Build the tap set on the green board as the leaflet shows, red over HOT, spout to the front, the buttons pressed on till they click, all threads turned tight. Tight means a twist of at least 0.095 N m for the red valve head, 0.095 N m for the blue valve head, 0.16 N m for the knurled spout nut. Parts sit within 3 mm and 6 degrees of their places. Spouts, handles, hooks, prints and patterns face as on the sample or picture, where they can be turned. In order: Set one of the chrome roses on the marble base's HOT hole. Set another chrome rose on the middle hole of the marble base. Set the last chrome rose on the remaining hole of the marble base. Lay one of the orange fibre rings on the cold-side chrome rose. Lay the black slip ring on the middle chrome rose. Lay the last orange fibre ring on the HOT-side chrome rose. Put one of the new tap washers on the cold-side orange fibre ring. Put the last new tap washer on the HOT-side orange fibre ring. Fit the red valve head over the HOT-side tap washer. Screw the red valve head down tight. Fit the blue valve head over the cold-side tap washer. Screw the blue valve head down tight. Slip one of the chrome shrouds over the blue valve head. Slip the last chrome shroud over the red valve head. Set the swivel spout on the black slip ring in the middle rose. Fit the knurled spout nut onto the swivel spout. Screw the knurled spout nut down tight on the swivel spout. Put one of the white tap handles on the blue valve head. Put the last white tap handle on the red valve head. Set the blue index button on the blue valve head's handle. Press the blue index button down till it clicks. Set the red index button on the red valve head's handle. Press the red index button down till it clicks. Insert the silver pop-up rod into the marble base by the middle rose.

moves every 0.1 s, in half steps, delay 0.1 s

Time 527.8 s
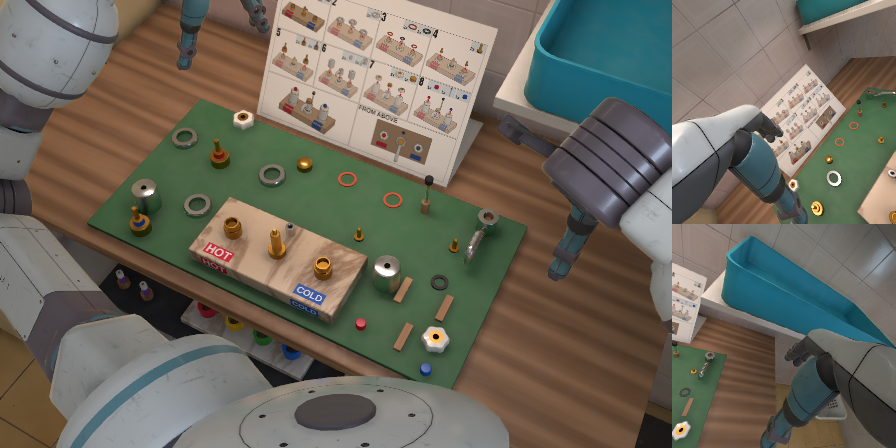C553 R575666369500600500577500563119t521486652i530630654m506630655e624638264 L457681476499600500423499436119t521514652i530370654m506370654e370703412

hold
B497502500
B490507500
B481514501
B472522501
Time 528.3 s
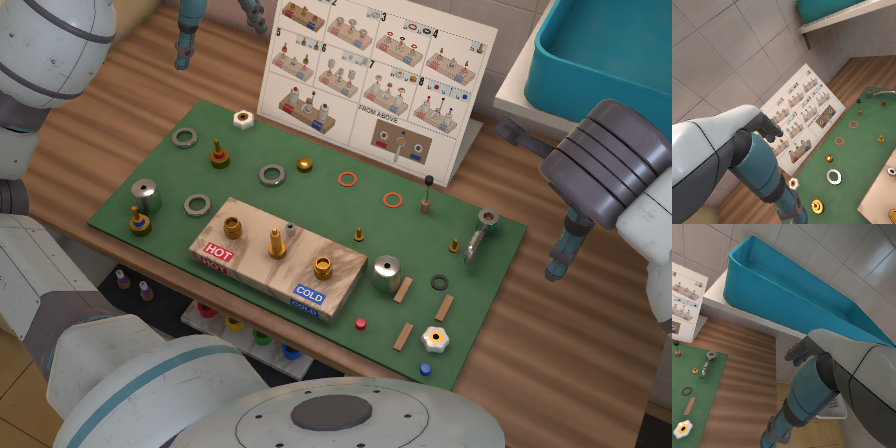C553 R572666369500600500577500563119t521486652i530630654m506630655e620639264 L453681475498600500423499436119t521514652i530370654m506370654e365703412

B463528502
B457532502
B455534502
B454534501
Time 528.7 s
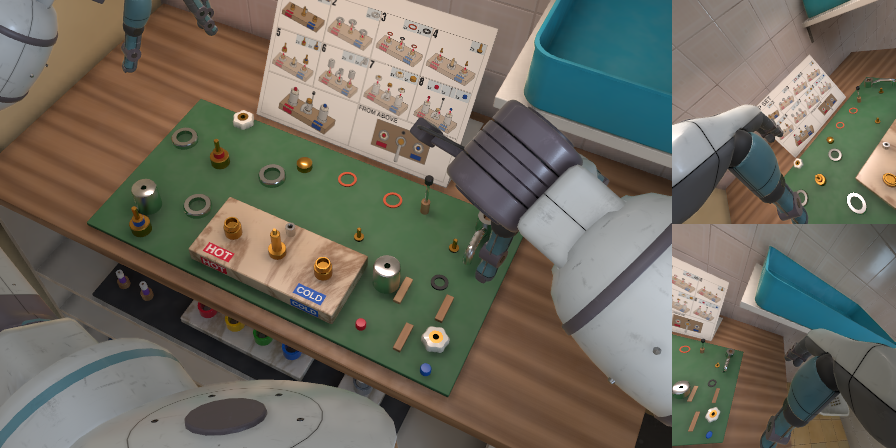C553 R549666369500600500577500564119t521486652i530630654m506630655e598638264 L429681474499600500423499436119t521514652i530370654m506370654e343703410

B455533501
B459531502
B465527502
B472521501
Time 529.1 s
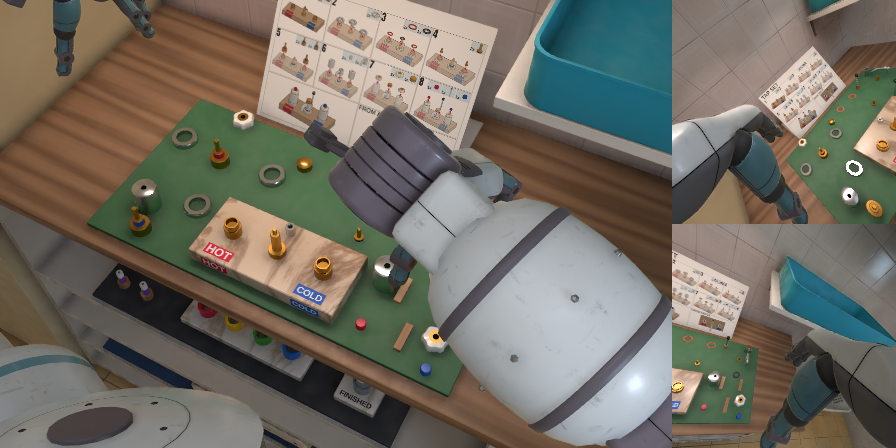C553 R526665368501600500577499564119t521486652i530630654m506630655e576638264 L406681473499600500424500435119t521514652i530370654m506370654e320703409

B481514500
B491507500
hold
hold
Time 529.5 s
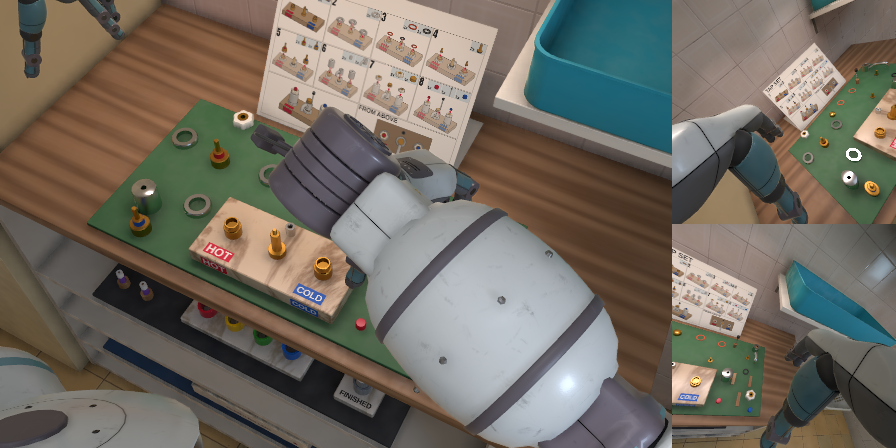C553 R519666368501600500577499564119t521486652i530630654m506630655e570638264 L399681473499600500424500435119t521514652i530370654m506370654e314703408

hold
hold
hold
hold
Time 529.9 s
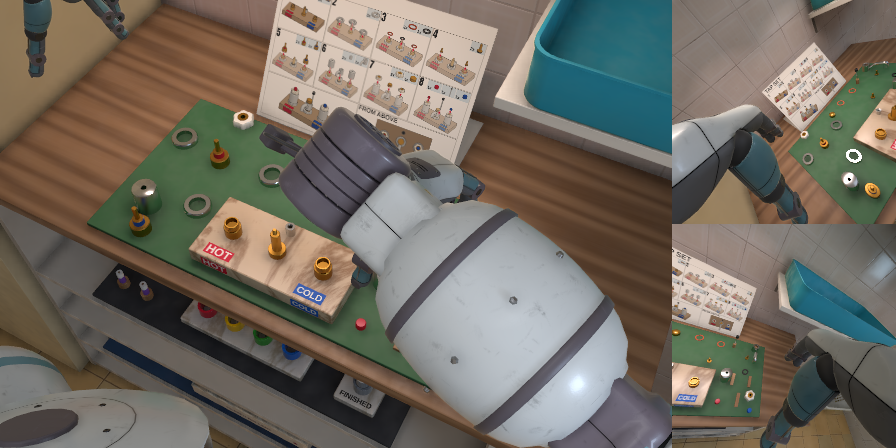C553 R520666368500600500577500564119t521486652i530630654m506630655e570638264 L400681473499600500424499435119t521514652i530370654m506370654e314703409

hold
hold
hold
Li498500500m500512500
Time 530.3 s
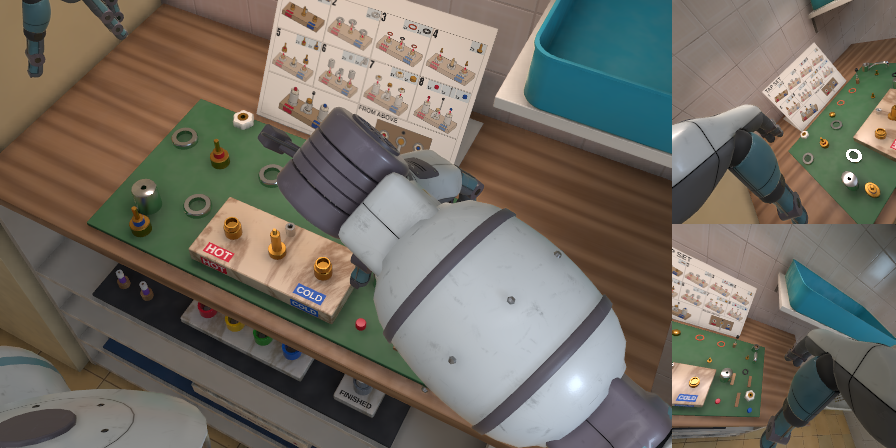C553 R520666368500600500577500564119t521486652i530630654m506630655e570638264 L400681473499600500424499435119t521514652i530370654m506370654e314703409

Li495500500m500542491
Li493500499m501567464
Li494500499m503560445
Lm501534453
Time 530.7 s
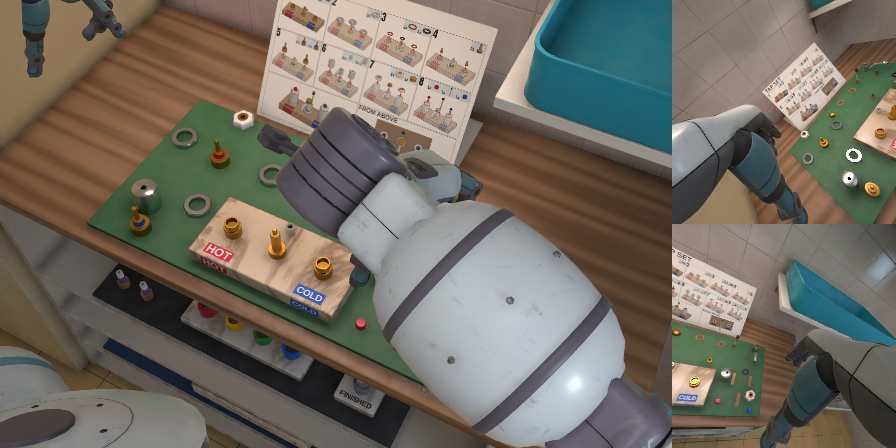C553 R520666368500600500577500564119t521486652i530630654m506630655e570638264 L400681473499600500424499435090t521514652i524371653m507435622e314703408

Lm501510472
Lm501503491
Lm500500495
hold
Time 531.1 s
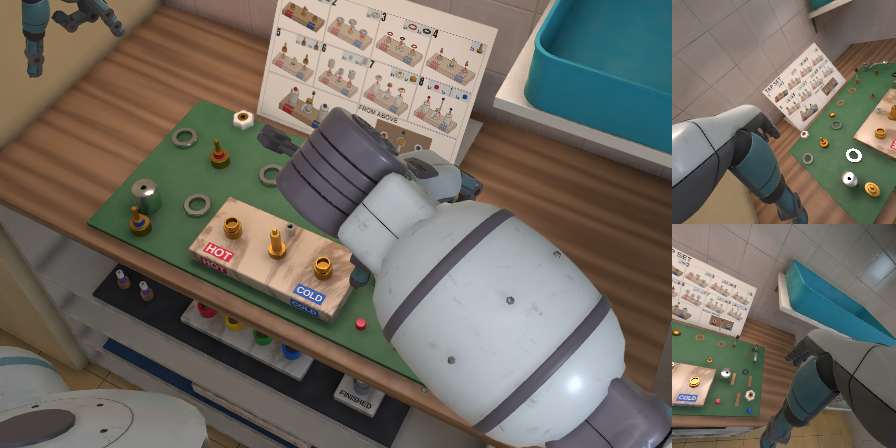C553 R520666368500600500577500564119t521486652i530630654m506630655e570638264 L400681473499600500424499435085t521514652i522371653m508445594e314703408

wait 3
L503500500
L504502502
L507502502
L507504502500502500500
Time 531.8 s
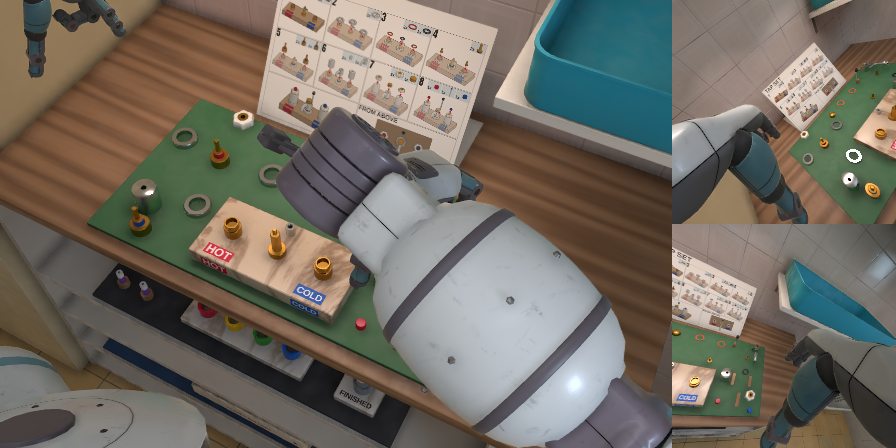C553 R520666368500600500577500564119t521486652i530630654m506630655e570638264 L401681473499600500424499435085t521514652i522371653m508445593e314703409

L508504501
L510504502e508506506
L513504502499502498500
L515504503
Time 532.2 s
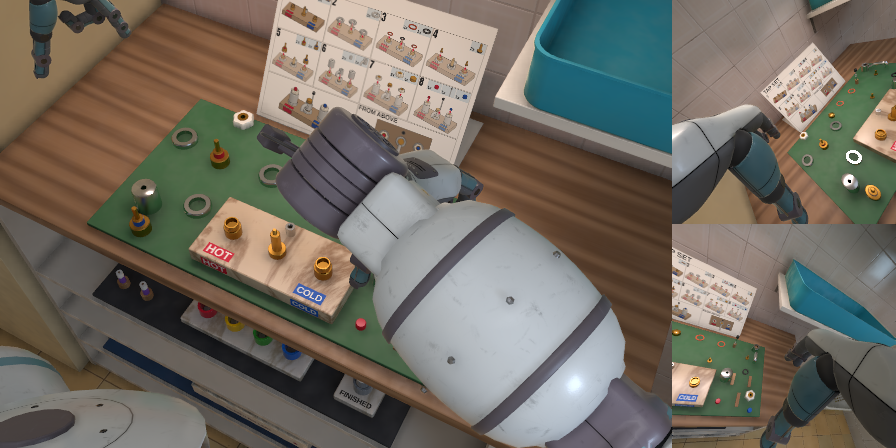C553 R520666368500600500577500564119t521486652i530630654m506630655e570638264 L403682474499600500423499437085t521514652i522371653m508445593e315703410

L515506503
L515506503500502500500e509502508
L518506503e511502509
L519504505500502500500e511500509
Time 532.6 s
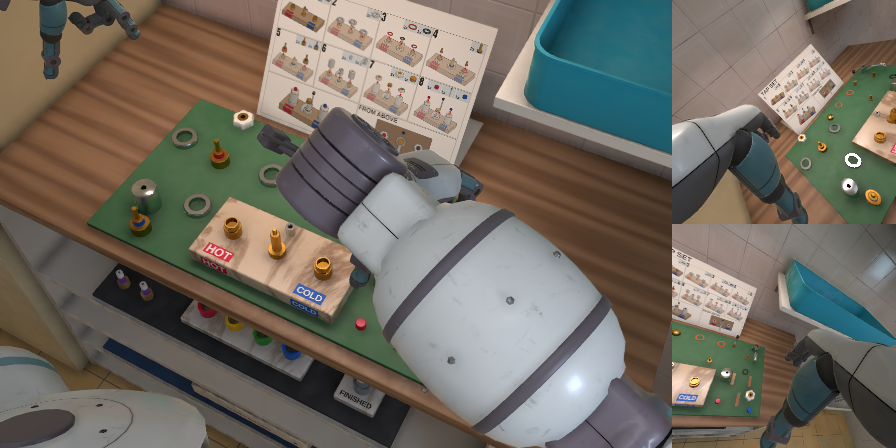C553 R520666368500600500577500564119t521486652i530630654m506630655e570638264 L407683474500600499422499438085t521514652i522371653m508445593e317703411

L521508503500504500500e511498509
L521506503e509500508
L523506502499502498500e509500508
L524504503499502498500e511496509
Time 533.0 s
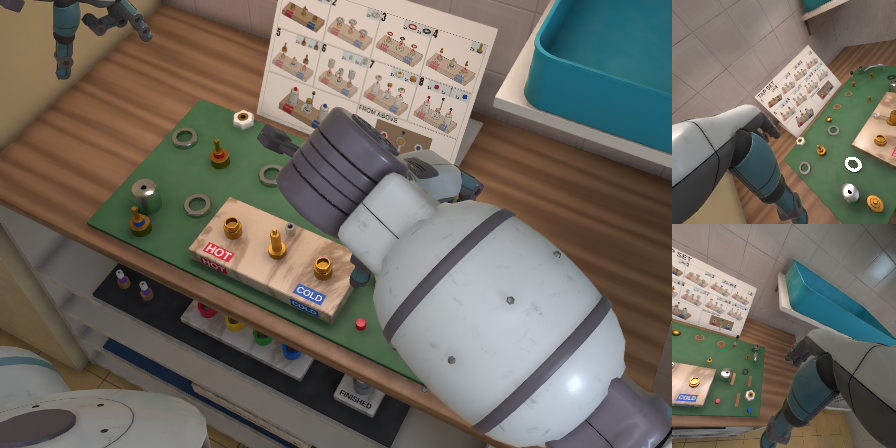C553 R520666368500600500577500564119t521486652i530630654m506630655e570638264 L411685475500600499421499439085t521514652i522371653m508445593e319702413

L525508505500504500500e511496509
L527508504e511496509
L525506502500502500500e511494509
L525506502500504500500e511494509
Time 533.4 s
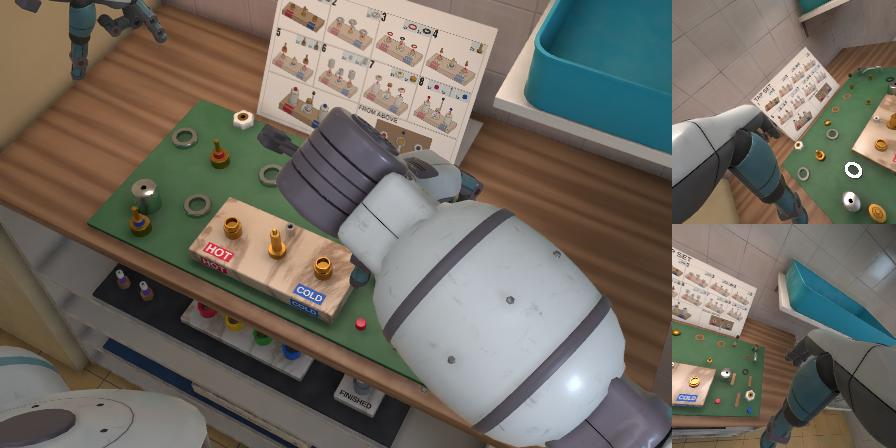C553 R520666368500600500577500564119t521486652i530630654m506630655e570639264 L417686475499600498419498441085t521514652i522371653m508445593e321701415

L524506503e509496508
L527506504500502500500e509496508
L527506504500502500500e515494511
L525506502501502502500e509496508
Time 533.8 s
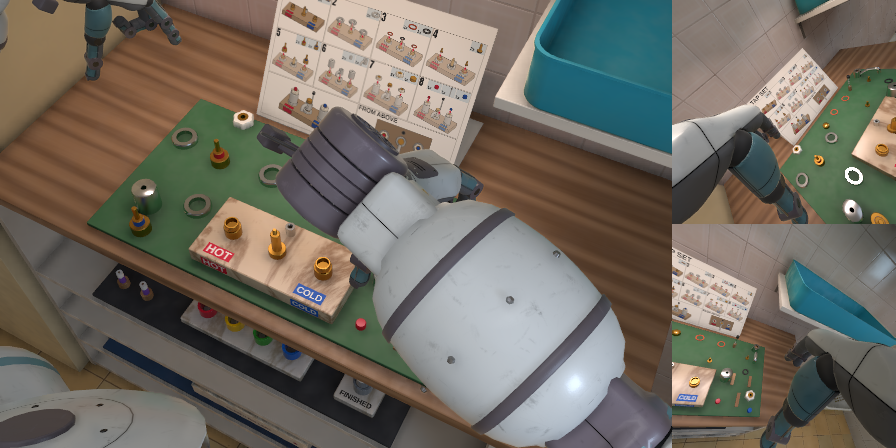C553 R520666368500600500577500564119t521486652i530630654m506630655e570638264 L422688476499600498418498443085t521514652i522371653m508445593e323700417

L524508503501502502500e509492508
L524508503e509492508
L524506503500502500500e509490508
L521506503501504502500e508490506
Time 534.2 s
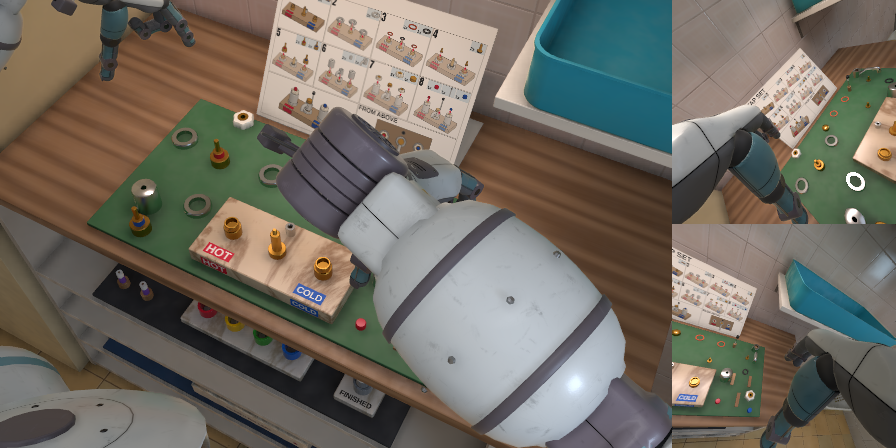C553 R520666368500600500577500564119t521486652i530630654m506630655e570638264 L427689477497600499417497444085t521514652i522371653m508445593e325697419

L521506503e508490506
L519504505e508490506
L517508504501500502500e508492506
L515506506e507490505
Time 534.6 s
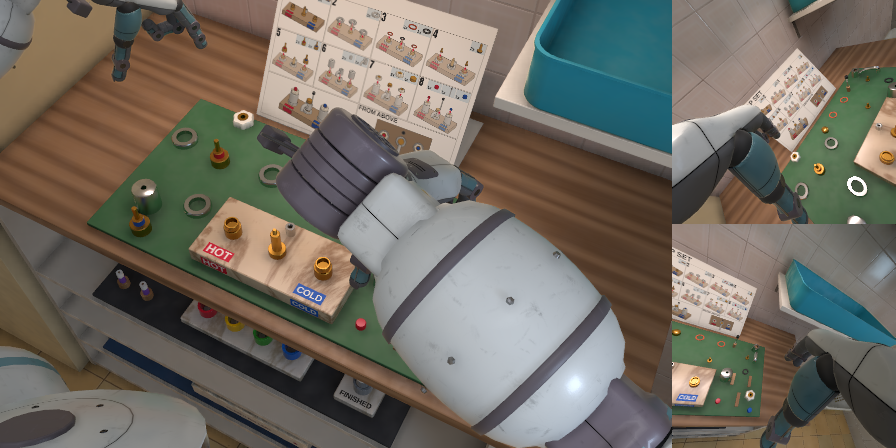C553 R520666368500600500577500564119t521486652i530630654m506630655e570639264 L431690478496600500417496445085t521514652i522371653m508445593e327695420

L515508506501500502500e507490505
L514508507e507490505
L512508505501500502500e501490502
L511506507e503486503
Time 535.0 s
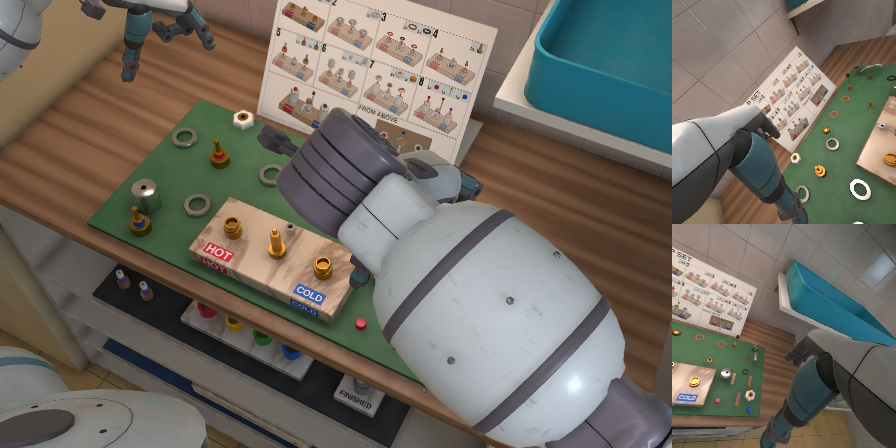C553 R520666368500600500577500564119t521486652i530630654m506630655e570638264 L434692479495600500417496445085t521514652i522371653m508445593e327692420

L508508506501500502500e503490503
L505508509e503494503
L503508510501498502500e497490500
L502510509e494488500
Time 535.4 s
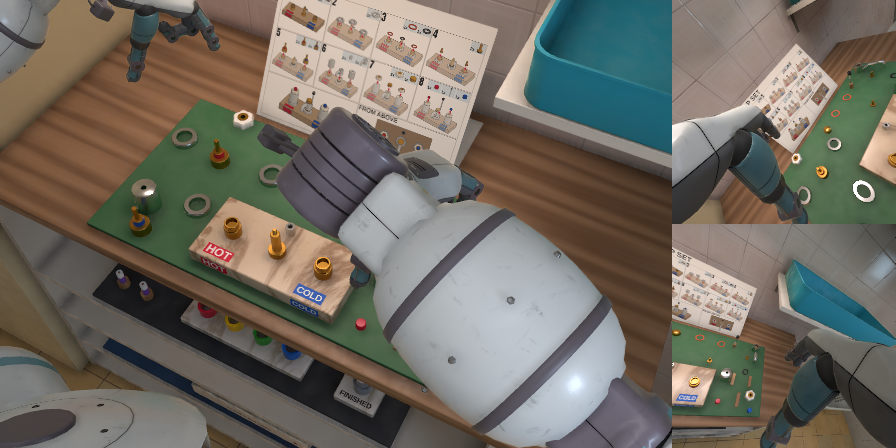C553 R520666368500600500577500564119t521486652i530630654m506630655e570638264 L435694481493600501417495445085t521514652i522371653m508445593e327690420

L501510507501498502500e493488498
L498512510501496502500e493490495
L496512511e493486495
L495512510498498501500e492490494
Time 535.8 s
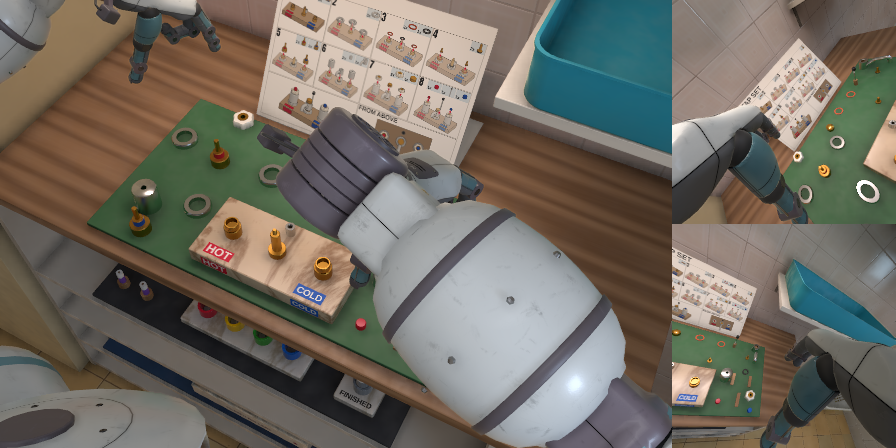C553 R520666368500600500577500564119t521486652i530630654m506630655e570638264 L435696483492600501418494443085t521514652i522371653m508445593e326688420

L495510510498498501500e492490494
L492512509501496502500e493488495
Re500506503 L491514511501496502500e491492492
Re501504504 L491516511500496500500e492496494
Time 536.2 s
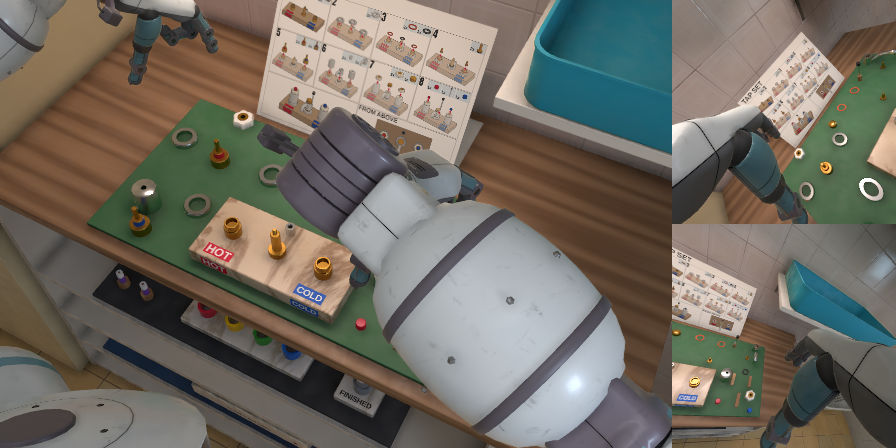C553 R520666368500600500577500564119t521486652i530630654m506630655e570639264 L433699484491600501420493441085t521514652i522371653m508445593e325686418

L489512512500496500500e489492493
L486518512498496501500e489494493
Re501500502 L485520510498496501500e491498492
L486518509500496500500e489498493
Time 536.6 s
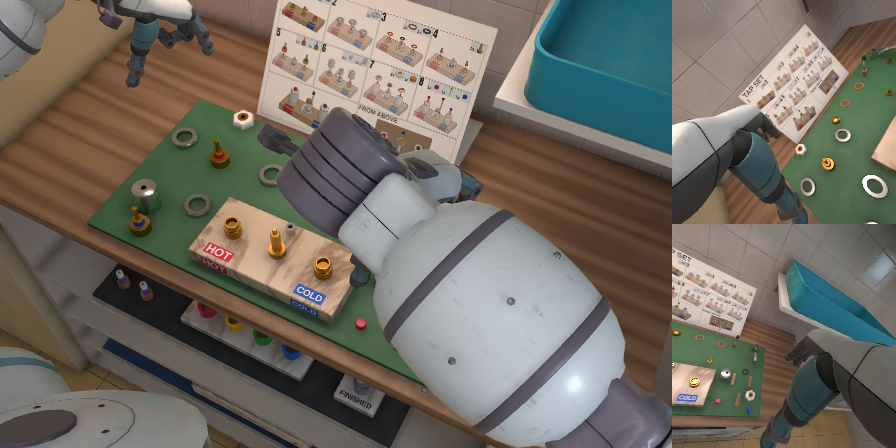C553 R520666368500600500577500564119t521486652i530630654m506630655e570639264 L431702487490600500421492439085t521514652i522371653m508445593e323685417

L488518510500496500500e488498492
L486520509497496500500e489500493
L486518509499496498500e490502495
Re499494496 L486518509499496498500e489506493
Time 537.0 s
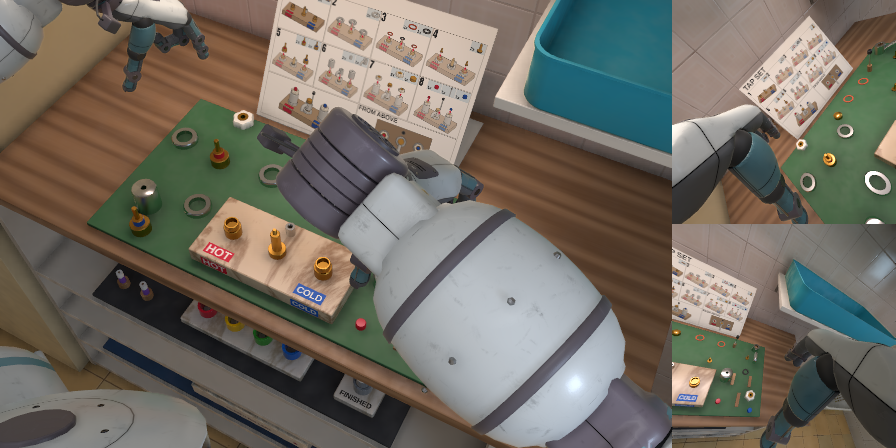C553 R520666368500600500577500564119t521486652i530630654m506630655e570639264 L428706488491600499423492437085t521514652i522371653m508445593e321685415

L486518509e492504494
L486518509500496500500e490502495
L487522506498496501500e493504495
L491516505497496500500e493502495
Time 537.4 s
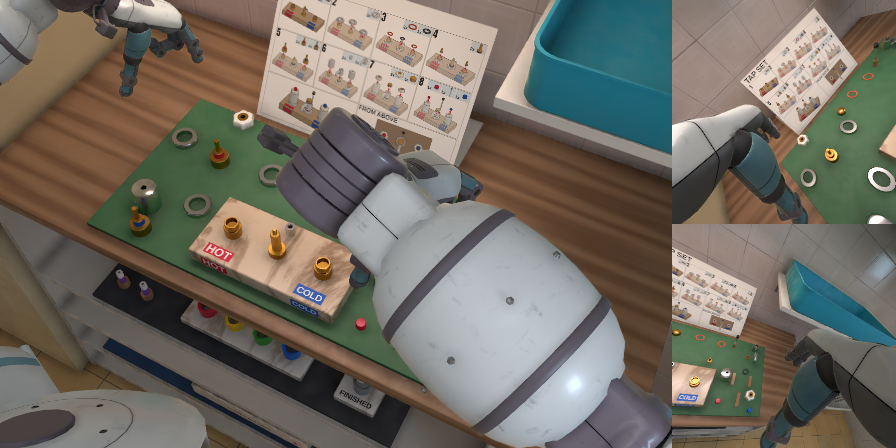C553 R520666368500600500577500564119t521486652i530630654m506630655e570638264 L425710490491600498424492435085t521514652i522371653m508445593e319686414

L490518506e492504496
L490516506499498498500e493504495
L490516503499498498500e492508496
L490516503e493508495
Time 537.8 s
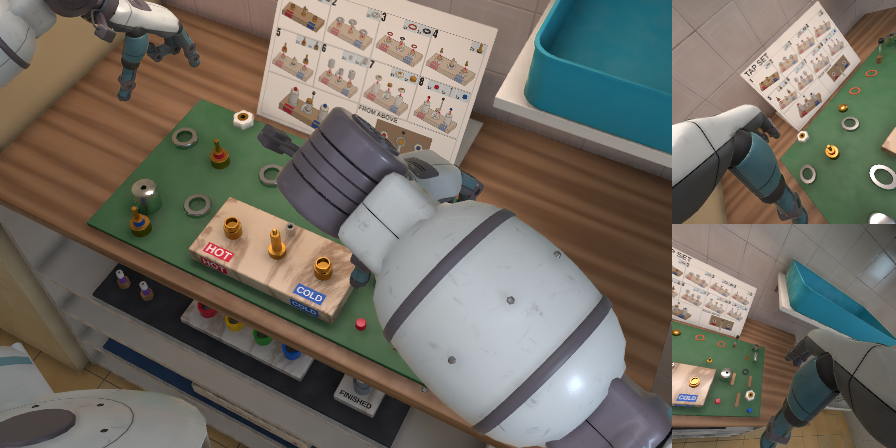C553 R520666368500600500577500564119t521486652i530630654m506630655e570638264 L423713491492600496426491434085t521514652i522371653m508445593e318687413

L491514505499498498500e495506497
L493514504499496498500e495504497
L494512502e495504497
L494512502500498500500e496504498
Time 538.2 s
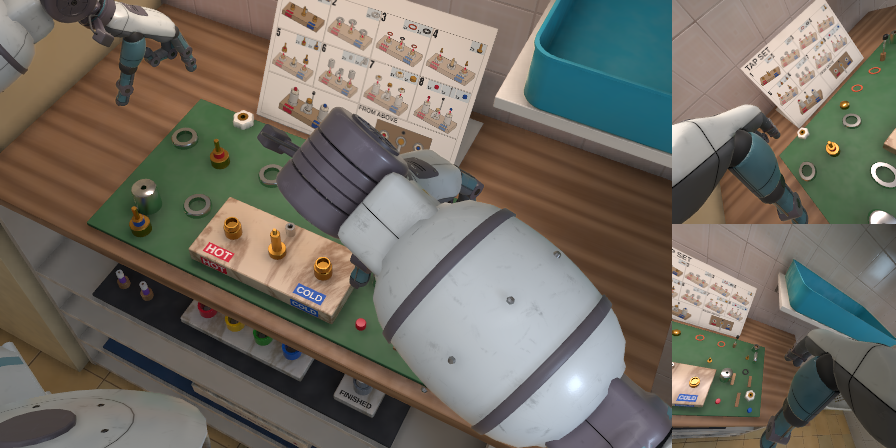C553 R520666368500600500577500564119t521486652i530630654m506630655e570638264 L422716492493600495427492432085t521514652i522371653m508445593e317688412

L494512502e499502498
L494510502497498500500e497504500
L496510501
L497508503
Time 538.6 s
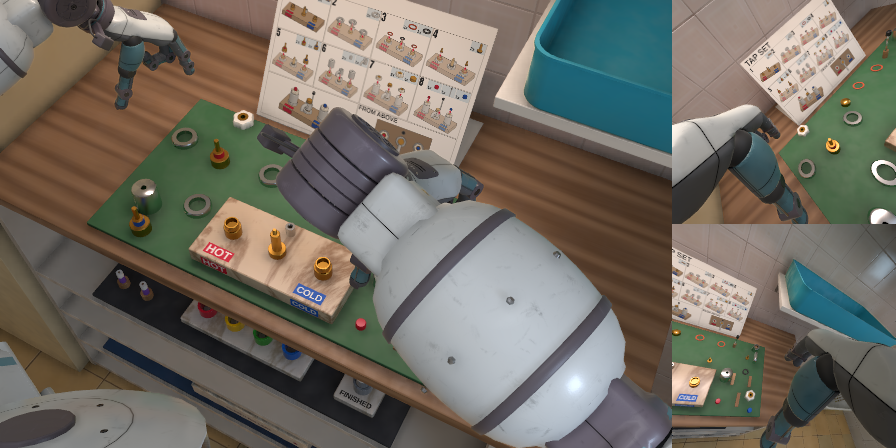C553 R520666368500600500577500564119t521486652i530630654m506630655e570638264 L420718492493600494428491432085t521514652i522371653m508445593e316689412

L498508501
L497506500
hold
L498502501
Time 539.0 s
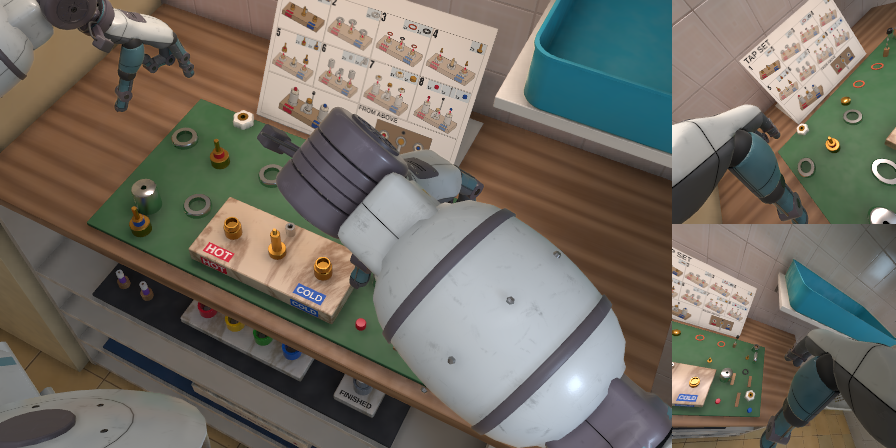C553 R520666368500600500577500564119t521486652i530630654m506630655e570638264 L420720492493600494428491432085t521514652i522371653m508445593e316689411

hold
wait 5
R505500496 L501498502t500499500i499507502
R511502491 L503500503t500496501i499512502
R523504483 L505518503t500493502i500514502
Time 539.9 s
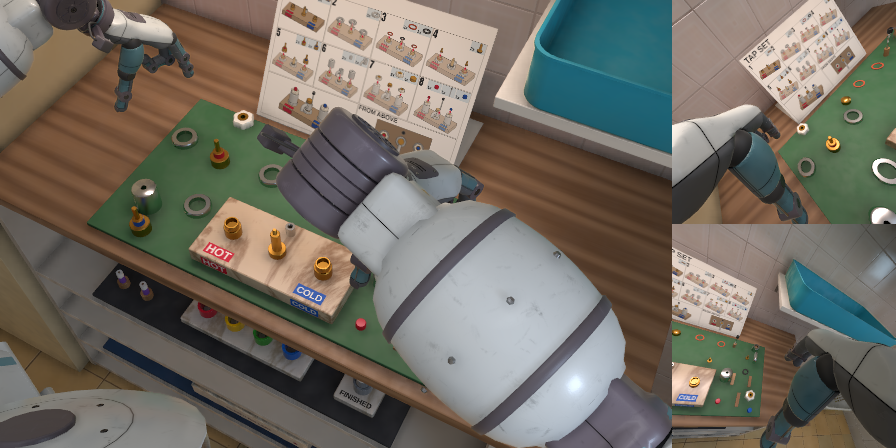C553 R520666368500600500577500564119t521486652i530630654m506630655e571639262 L420720493493600494428491432083t522513652i521374654m508445593e316689412

R530504477500498500500 L508538506t500490501i500513500
R538506473500490500500 L509548508500498500500t500489501i500511500
R544506468500482500500 L509550508t500489500i500510499
R547506466500472500500 L508550506498498501500t499490500i500510494
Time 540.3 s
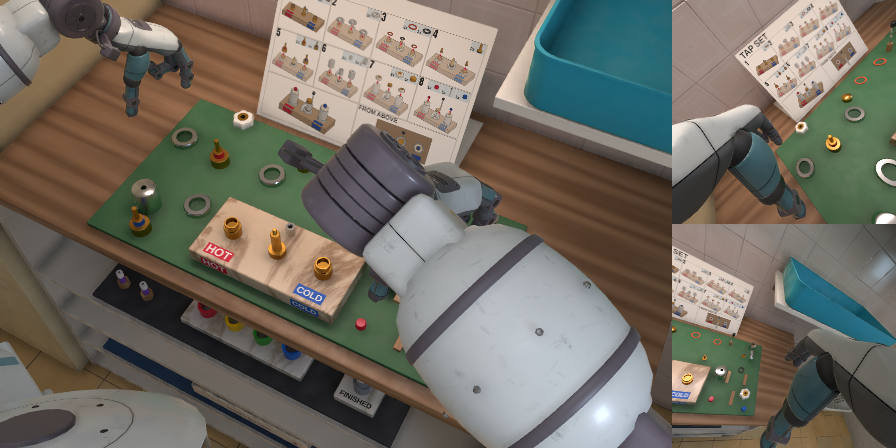C553 R527667363500600500573500568119t521486652i530630654m506630655e574644253 L421728494493600493428490431063t522501654i521391655m508445593e317689412

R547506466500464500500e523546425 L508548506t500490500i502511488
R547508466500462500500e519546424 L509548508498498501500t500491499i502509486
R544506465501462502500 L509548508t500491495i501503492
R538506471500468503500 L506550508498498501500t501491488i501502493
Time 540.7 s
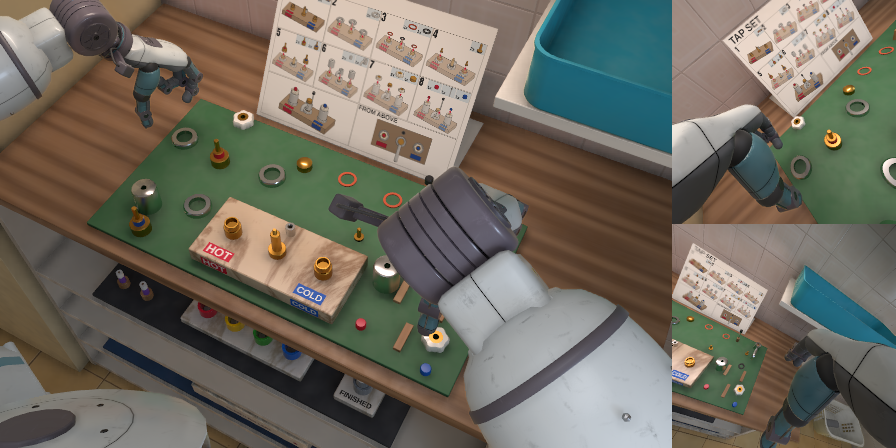C553 R537668355501600500554499584119t521486652i530630654m506630655e579654238 L423738495492599492429489430044t522489653i523405641m508445593e318689413

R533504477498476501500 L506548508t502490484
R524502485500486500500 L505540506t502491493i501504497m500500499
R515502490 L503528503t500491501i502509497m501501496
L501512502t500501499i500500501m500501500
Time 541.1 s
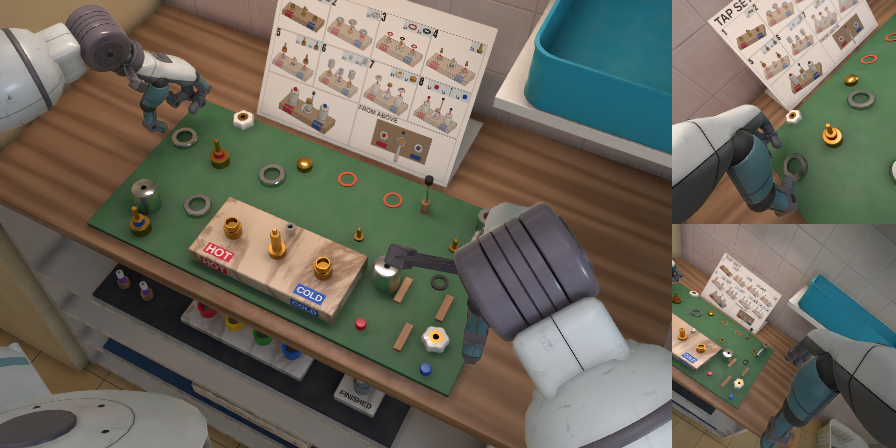C553 R543669351500600500540500592119t521486652i530630654m506630655e580660231 L425747497491599491430488430031t524477640i524407637m508445593e319689414

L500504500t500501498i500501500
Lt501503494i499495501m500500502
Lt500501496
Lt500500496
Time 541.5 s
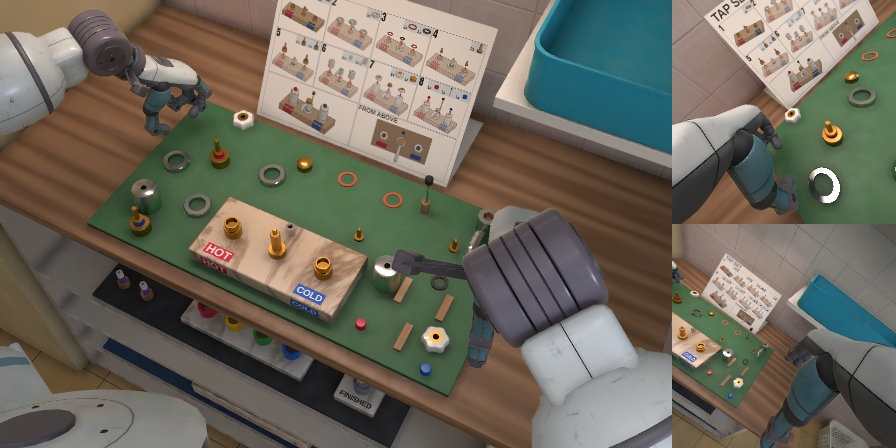C553 R543669351500600500540500592119t521486652i530630654m506630655e580660231 L425748497492599492429488430029t524477638i524408637m508446593e319689414

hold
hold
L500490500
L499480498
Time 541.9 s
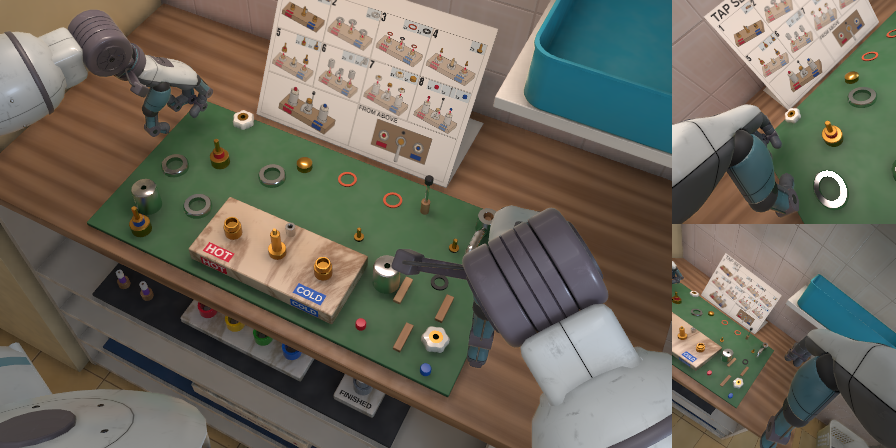C553 R543669351500600500540500591119t521486652i530630654m506630655e580660231 L425747497492599492429488430030t524477635i524407637m509446593e319689414

L498472486500504500500
L495472470500508500500
Re500498500 L493486448500514500500e474506478
L490506432498516501500
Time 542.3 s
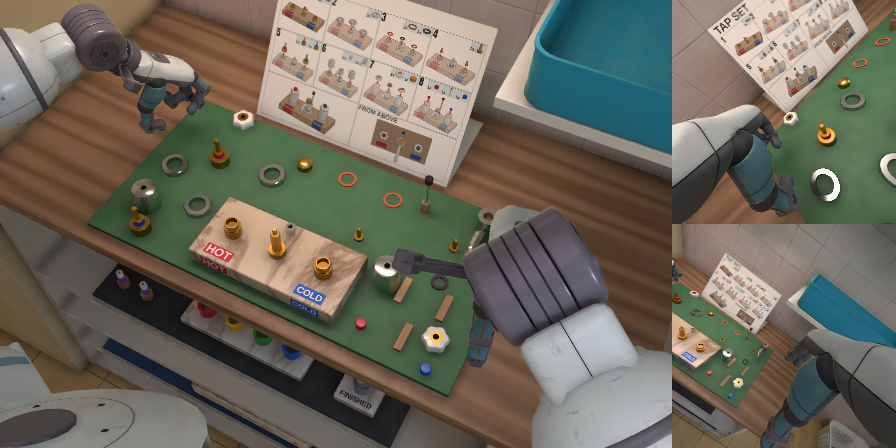C553 R543669351500600500540500591119t521486652i530630654m506630655e580660231 L424743491491599492426488434030t524477635i524407637m509446593e316689411

L492518431497516500500
L492524444497512500500
L495522470
L498520488
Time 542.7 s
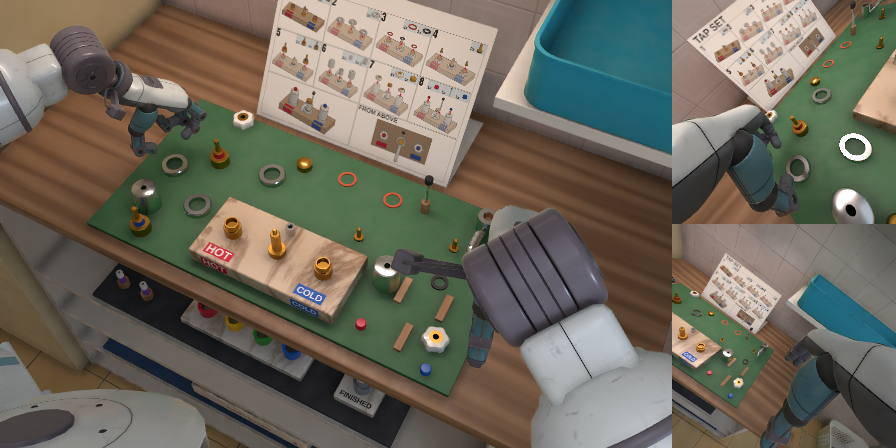C553 R543669351500600500540500591119t521486652i530630654m506630655e580660231 L422747479490599493420488441030t524477635i524407637m509446593e311690406

L500512497500500500500
hold
L500500500
hold
L500502500
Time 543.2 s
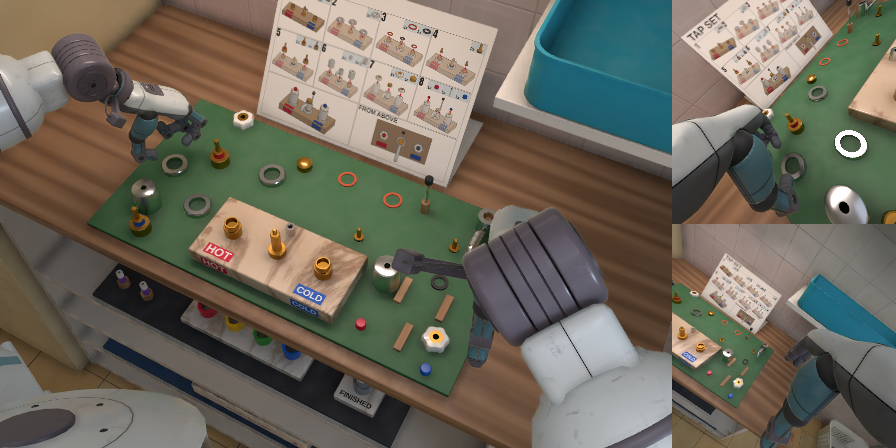C553 R543669351500600500540500591119t521486652i530630654m506630655e580660231 L422748479490599493420488441030t524477635i524407637m509446593e311690406

L500510500
L500518500
L500522500
L501524502
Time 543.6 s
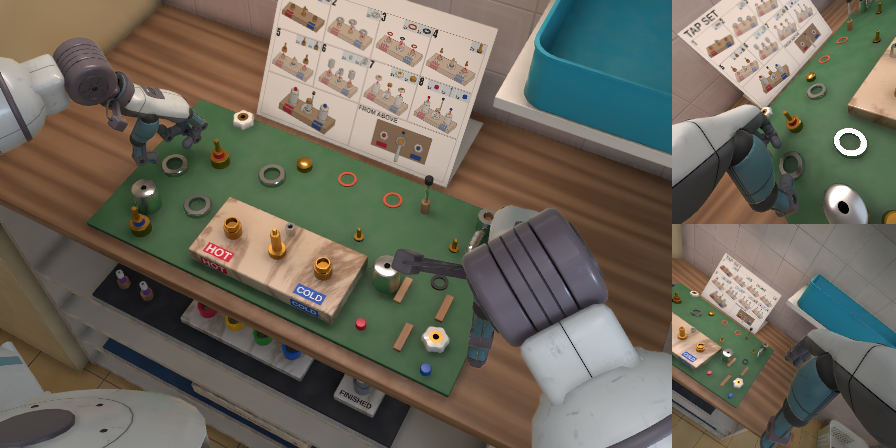C553 R543669351500600500540500591119t521486652i530630654m506630655e580660231 L422751479490599493420488441030t524477635i524407637m509446593e311690406

L500526500
L500528500
L500526500
L500524500
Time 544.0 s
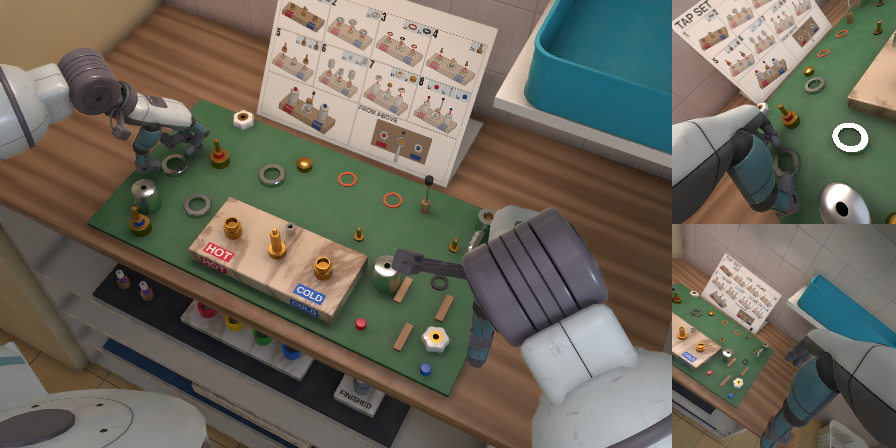C553 R543669351500600500540500591119t521486652i530630654m506630655e580660231 L422757479490599492420488441030t524477635i524407637m509446593e311690406

L500520500
L500516500
hold
Li499498502
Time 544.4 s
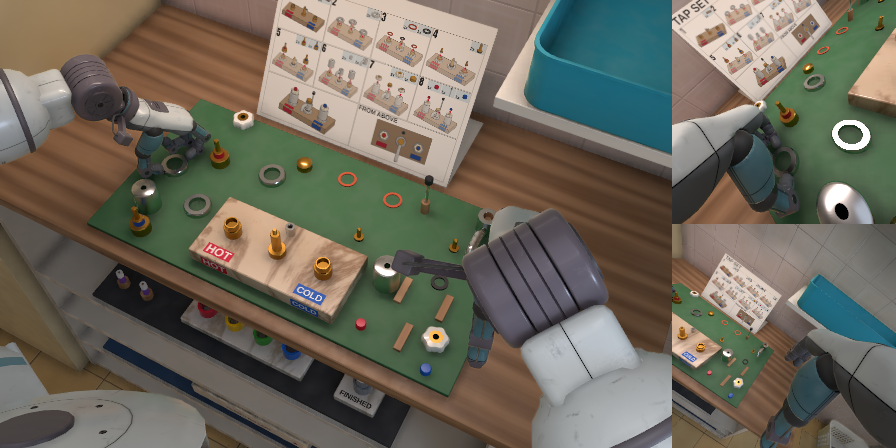C553 R543669350500600501540500591119t521486652i530630654m506630655e580660231 L422759479491599493420489440030t524477635i524408635m509446593e311689406

hold
Li499497503
Lt500498498i500501501
Lt501495498i501505500
hold
Lt500501500i500501500
Lt500496500i501505499m500500498
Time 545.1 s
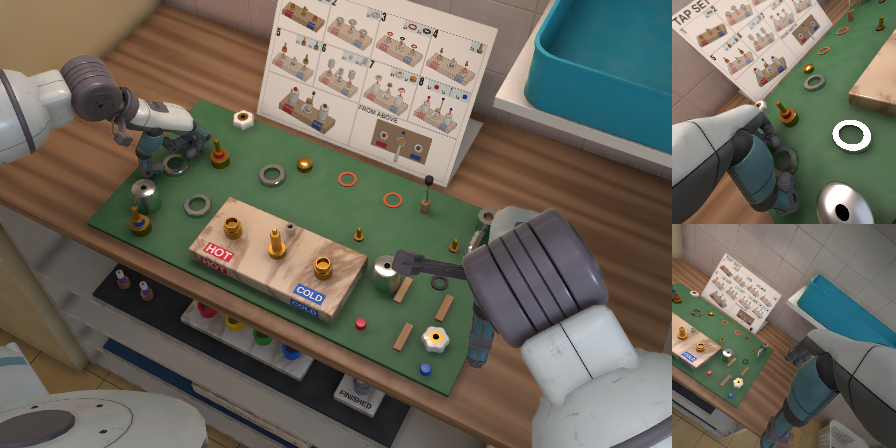C553 R543669351500600500540500591119t521486652i530630654m506630655e580660231 L423759479492599493420489440027t524475634i525409635m509446593e311689406

Lt500490498i501510497m500501496
Lt501486497i502514497
Li502513497m500500496
Lt502486496i502514497m500500496
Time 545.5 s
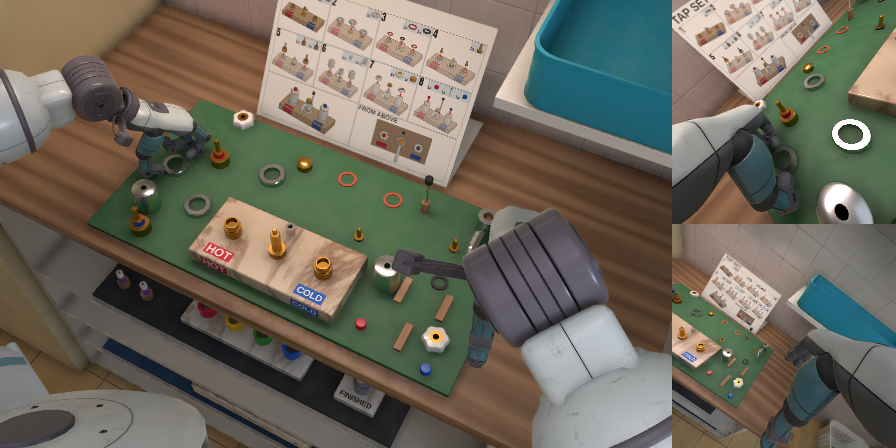C553 R543669350500600500540500591119t521486652i530630654m506630655e580660231 L422759479491599493420489440026t524475634i525410634m509447589e311689407

Lm500500496
L499506498m500500496
L499496498t501485495m500500496
L499482498
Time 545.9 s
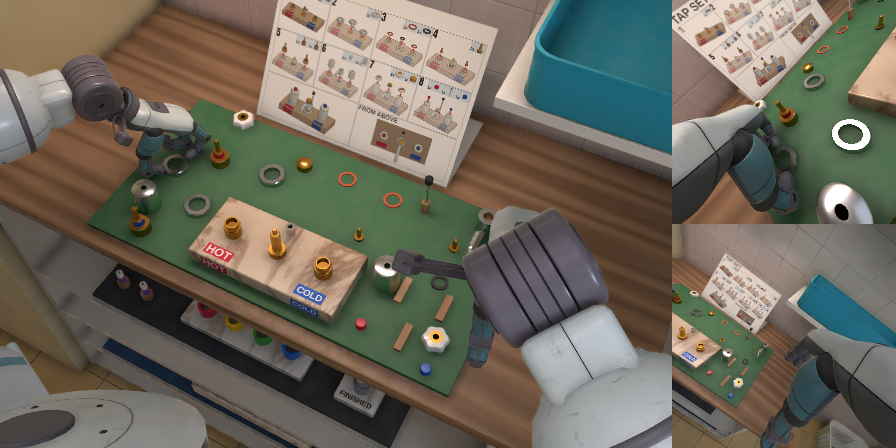C553 R543669351500600500540500591119t521486652i530630654m506630655e580660231 L422759479491599493420488441026t524475634i525410634m509446584e311689406

L499456498m500500496e496508498
L500434497
L508416488500502500500
L518414475m500498499
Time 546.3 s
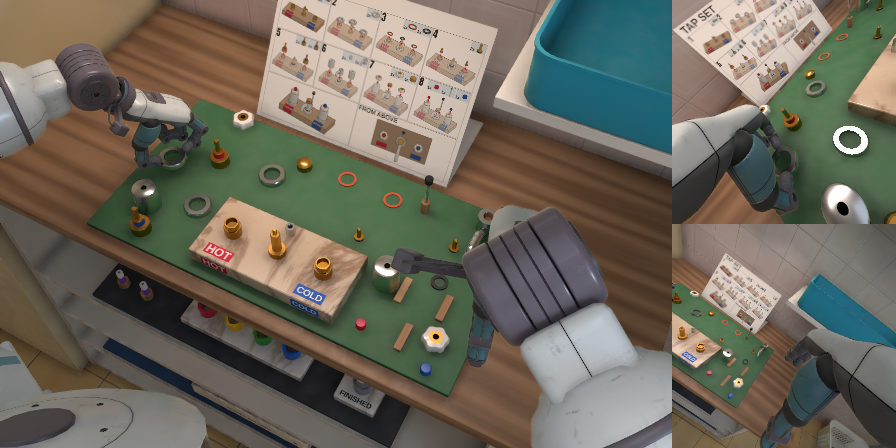C553 R543669351500600500540500591119t521486652i530630654m506630655e580660231 L422749479490599493420488441026t524475634i525410635m509446580e310690406

L537434451498502501500
L551462431498502501500
L561486420
L563498416500502500500
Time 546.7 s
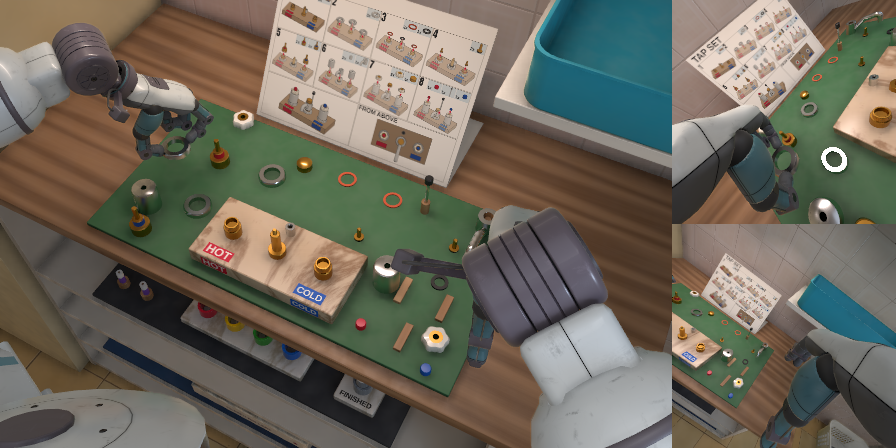C553 R543669351500600500540500591119t521486652i530630654m506630655e580659231 L431737467490599493420488442027t524475634i525410635m509445579e312689408

L563504416
L561504417
L563506416497502500500
L561506417
